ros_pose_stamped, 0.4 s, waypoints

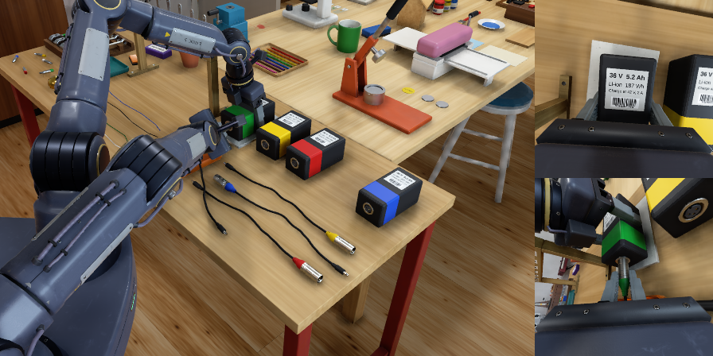R 286 565 50, 12 88 -46, 51 -45 -73, 17. L 356 655 39, 16 19 -97, 75 -66 0, 70. Camera 419 -531 761, -1 79 -62, 100 3 3
right_pose: {position: {x: 0.2857, y: 0.5648, z: 0.0500}, orientation: {x: -0.831, y: -0.199, z: -0.187, w: 0.484}}
right_gripper: {position: 0.0174}
left_pose: {position: {x: 0.3564, y: 0.6549, z: 0.0388}, orientation: {x: -0.904, y: -0.409, z: -0.113, w: 0.051}}
left_gripper: {position: 0.0699}

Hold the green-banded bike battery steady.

right_pose: {position: {x: 0.2973, y: 0.5759, z: 0.0517}, orientation: {x: -0.830, y: -0.198, z: -0.189, w: 0.485}}
right_gripper: {position: 0.0005}
left_pose: {position: {x: 0.3558, y: 0.6538, z: 0.0387}, orientation: {x: -0.904, y: -0.410, z: -0.110, w: 0.050}}
left_gripper: {position: 0.0598}
